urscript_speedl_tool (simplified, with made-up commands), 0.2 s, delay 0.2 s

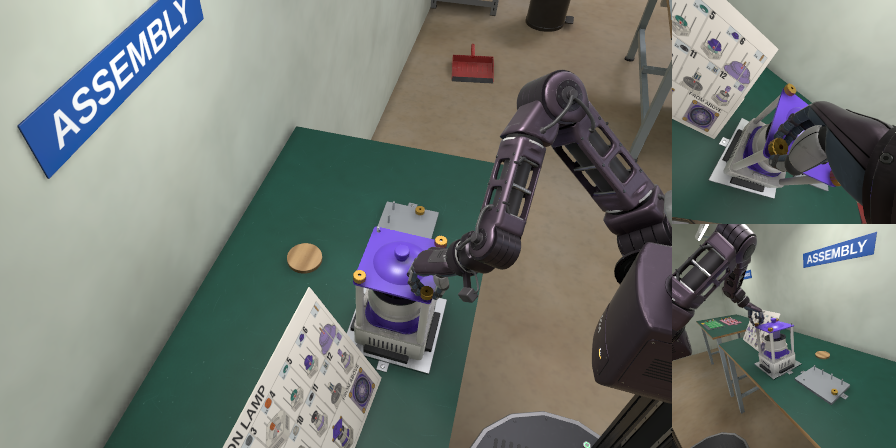R 140 868 605, 0 100 0, -86 1 51, 18, tips 12 22 105, 20 53 105, 5 53 105, -8 34 48, -18 33 44. Base. Camera 1124, -3 74 67, 100 3 0

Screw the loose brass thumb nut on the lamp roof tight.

speedl(in_tool([0.003, 0.004, 0.002, 0.00, 0.00, -0.85]), a=5)
rq_move(182)
set_thumb([-0.005, -0.041, 0.005])
set_index([0.002, 0.030, 0.003])
set_middle([0.000, 0.028, 0.004])
set_ring([0.000, 0.000, 0.000])
set_little([-0.001, -0.006, 0.001])
set_base([0.000, 0.000, 0.00])
